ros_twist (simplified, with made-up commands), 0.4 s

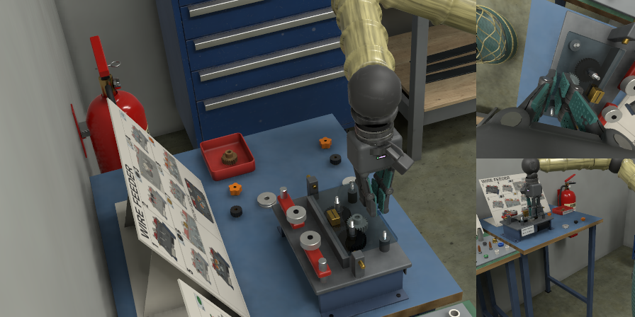R 743 -142 128, 0 0 -100, 96 -28 0, 10. Camera 1400 611 1009, -37 -70 -61, -84 54 -11

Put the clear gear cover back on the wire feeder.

twist: {linear: {x: 0.001, y: -0.001, z: 0.002}, angular: {x: 0.00, y: 0.00, z: 0.00}}
gripper: {position: 0.026}
